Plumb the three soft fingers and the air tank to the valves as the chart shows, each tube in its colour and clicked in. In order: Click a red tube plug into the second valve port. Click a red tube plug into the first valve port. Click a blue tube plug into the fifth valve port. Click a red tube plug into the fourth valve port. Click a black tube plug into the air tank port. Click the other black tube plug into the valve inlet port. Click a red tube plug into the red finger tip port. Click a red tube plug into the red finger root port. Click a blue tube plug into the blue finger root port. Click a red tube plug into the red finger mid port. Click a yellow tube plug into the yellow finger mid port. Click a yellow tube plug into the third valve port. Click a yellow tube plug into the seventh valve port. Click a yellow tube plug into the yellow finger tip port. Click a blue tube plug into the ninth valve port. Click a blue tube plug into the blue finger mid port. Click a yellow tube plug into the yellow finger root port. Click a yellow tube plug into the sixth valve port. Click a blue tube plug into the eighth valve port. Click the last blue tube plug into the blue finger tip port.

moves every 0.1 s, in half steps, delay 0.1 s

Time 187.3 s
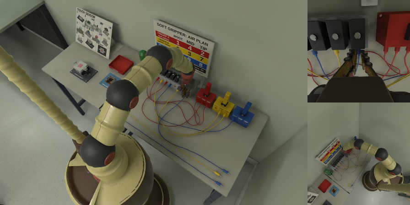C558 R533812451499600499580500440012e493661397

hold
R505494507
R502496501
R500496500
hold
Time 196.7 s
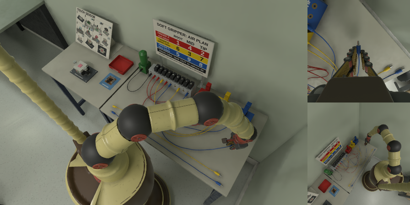C558 R590806356497599514521515403012e529652333

R529492576512430504500
R527494575512432504500
R525494571511438506500
R526504567509450505500
R529516561506464502500
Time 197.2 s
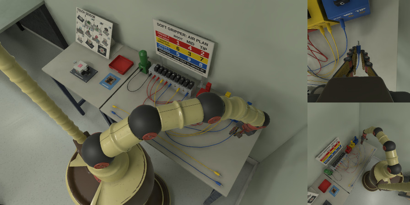C558 R598805375482597518570526433012e534666341

R526526551503482502500
R525528543502494501500
R519520528501498498500
R508512516
R501502506
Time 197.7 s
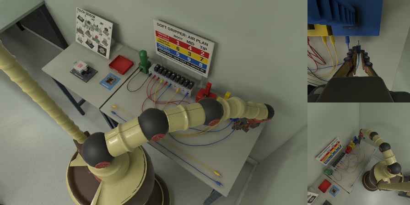C558 R606812386477596517577528443012e537685347

hold
hold
R497496500
R498496503
R501496508
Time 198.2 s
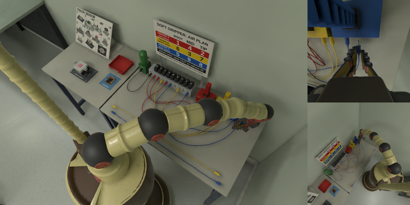C558 R606813387478596517577528443012e537686348

R502494514
R503494515
R504496514
R504496511
R507494511
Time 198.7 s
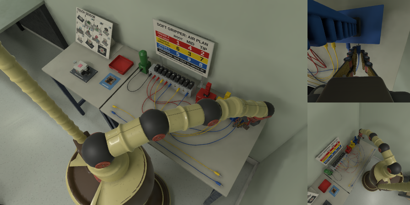C558 R608813390478596517577528443012e537689349

R507494513
R510492516
R511492519
R512492520
R512492517
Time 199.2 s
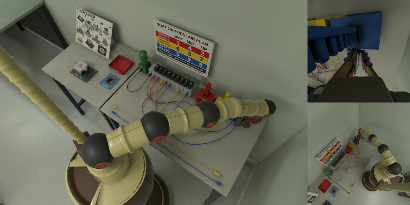C558 R610812392477596516577528443012e537695350

R507492513
R502492507
R499494502
hold
R499494502
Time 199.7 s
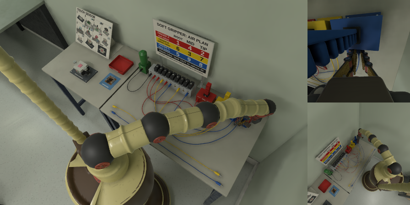C558 R610813393477596516577528443012e537697351

hold
hold
R494494498500500500500
hold
hold
hold
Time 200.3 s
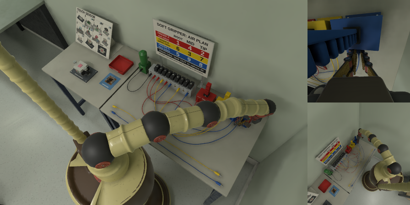C558 R610813393477596516577528443012e537695350

R494494498500500500515
R494494498500500500510
hold
hold
hold
hold
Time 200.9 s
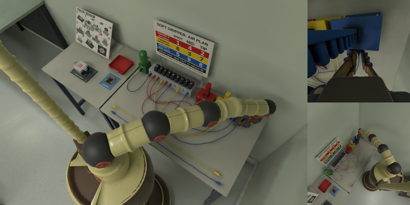C558 R610813393477596516577528443014e537695350

hold
hold
R497492500501502498500
R500480497
R497464488500504497500
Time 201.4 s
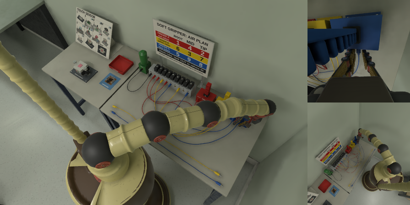C558 R610812392477596517577528443022e537695350

R488450470498508496500
R472450455498518496505
R454464438498530496500
R443482430495542496500
R441492420491552495500
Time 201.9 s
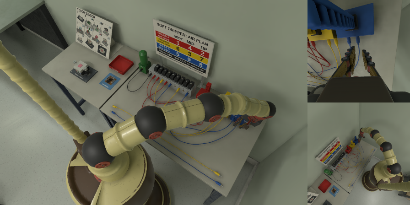C558 R605803384483597518570525433022e535673346

R442498416489560494500
R443502414488566496500
R443504414490566497500
R444504415488566499500
R443504414487566500500
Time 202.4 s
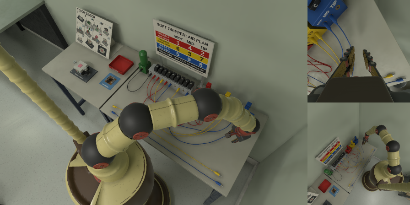C558 R591804363497599516526516405027e528652336

R443504414486566502500
R443504414486566502500
R444506415488564503500
R448506418488558503500
R451510423489548504500
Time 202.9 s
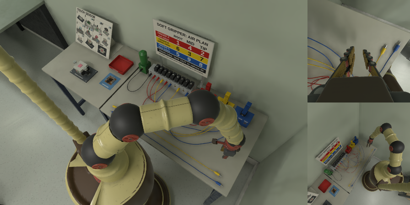C558 R576806341503600506469506405027e524644329

R454514433492538504500
R461516443495526503500
R468514454495518503500
R478508467496510502500
R485504480499506502500
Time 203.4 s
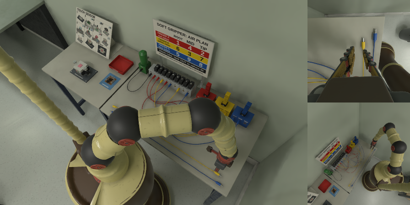C558 R566810324501600500441500420027e524643321

R492500491
hold
hold
Re514500508
hold
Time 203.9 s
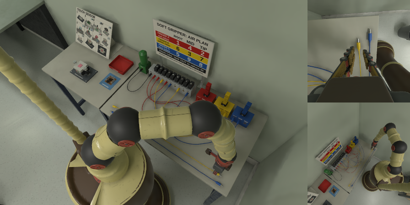C558 R564811322500600499438499421027e524644320

hold
R497512500
R497528500500498500500
R497542500
R502544501501498498500
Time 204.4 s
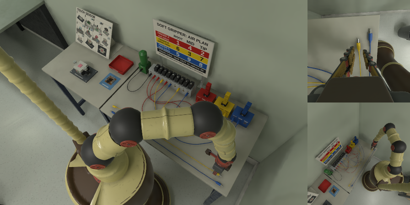C558 R564814322500600499439499421027e526646320

R497536500
R497524500
R497508500
hold
hold
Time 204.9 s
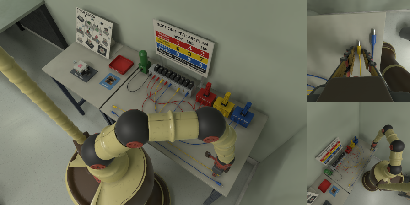C558 R564822322500600500439500420027e529653320

R497498500500500500473
hold
hold
hold
hold
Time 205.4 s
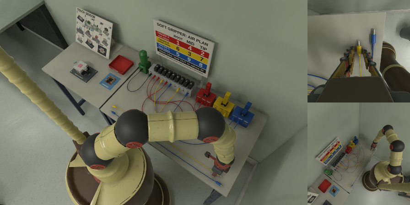C558 R564822322500600500439500420026e529654320

hold
hold
hold
hold
hold
